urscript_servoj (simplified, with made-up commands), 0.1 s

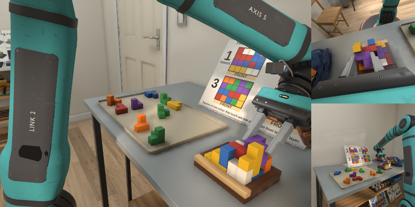R joints 39 7 108 -18 106 -23, 401 -364 90, -68 18 -71, 26 97 0, 43. Camera -19 -463 321, 68 64 -35, 68 -73 0
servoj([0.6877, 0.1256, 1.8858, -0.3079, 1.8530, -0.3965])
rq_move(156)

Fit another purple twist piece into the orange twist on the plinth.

servoj([0.6869, 0.1289, 1.8960, -0.3065, 1.8405, -0.3916])
rq_move(179)
